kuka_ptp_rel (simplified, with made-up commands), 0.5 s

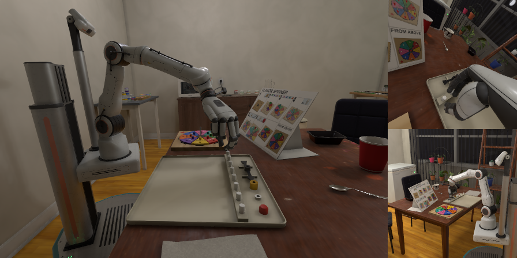R joints 33 12 102 -51 52 53, 532 -399 74, 0 0 -100, 22 -98 0, 27, tips 21 42 177, 34 91 178, 9 91 177, -14 57 94, -30 56 85. Torso joints 286. Base. Camera 214 -1045 336, 27 93 -26, 96 -29 -4

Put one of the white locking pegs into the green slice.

PTP_REL {A1 -0.69, A2 2.34, A3 -0.36, A4 -1.09, A5 -1.39, A6 2.87}
GRIP(27.4)
